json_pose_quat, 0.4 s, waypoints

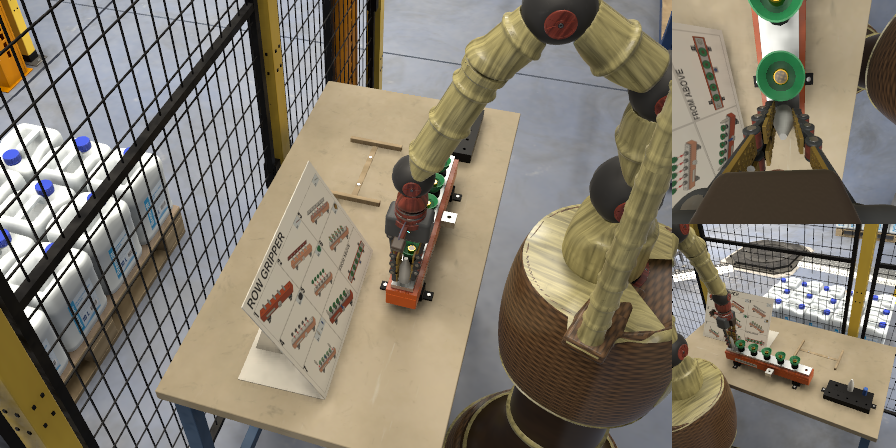R 373 182 940, 1 0 -100, -94 -33 -1, 24. Base. Camera -142 1054 2136, 44 -54 -72, -79 -61 -2
{"arm": {"position": [0.373, 0.182, 0.940], "rotation": [0.004, -0.816, 0.578, -0.003], "gripper": 0.024}, "base": [0.000, 0.000, 0.000]}

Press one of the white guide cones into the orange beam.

{"arm": {"position": [0.372, 0.182, 0.925], "gripper": 0.013}}
